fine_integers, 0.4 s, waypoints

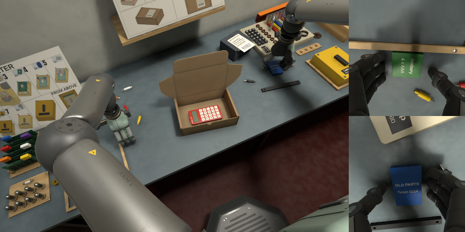R 668 -393 18, 0 -1 -100, -25 -97 1, 72, tips 0 -46 145, 23 44 147, 0 44 147, -23 44 147. L 639 366 19, -1 1 -100, 100 -3 -1, 76, tips 0 47 145, 23 -46 147, 0 -46 147, -23 -46 147. Base. Camera 179 243 763, 51 -11 -85, -38 -92 -11
66783,-39288,1828,31075,-4004,17,7191,0,-4564,14484,2303,4405,14663,0,4397,14679,-2303,4406,14670,63935,36608,1949,-22385,-21829,79,7604,0,4738,14498,2303,-4589,14667,0,-4636,14652,-2303,-4598,14653,0,0,0

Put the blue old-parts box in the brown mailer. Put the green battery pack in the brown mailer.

66776,-39309,1865,31075,-4012,25,6084,0,-3953,14484,2303,3771,14663,0,3897,14679,-2303,3772,14670,63934,36614,1999,-22383,-21836,71,6466,0,4123,14497,2303,-3949,14665,0,-3996,14650,-2303,-3962,14652,-3,3,1
